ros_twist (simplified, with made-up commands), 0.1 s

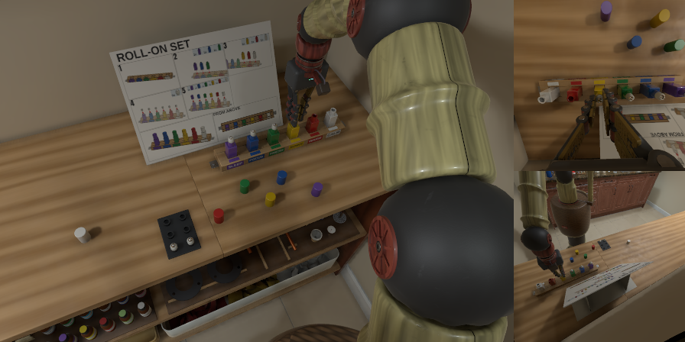R 694 251 105, 0 1 -100, -69 72 1, 13. Base. Camera 11 172 796, 55 14 -82, 33 -94 6

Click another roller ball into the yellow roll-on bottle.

twist: {linear: {x: -0.003, y: 0.002, z: -0.028}, angular: {x: 0.00, y: 0.00, z: 0.00}}
gripper: {position: 0.007}
cmd_vel: {linear: {x: 0.000, y: 0.000}, angular: {z: 0.00}}
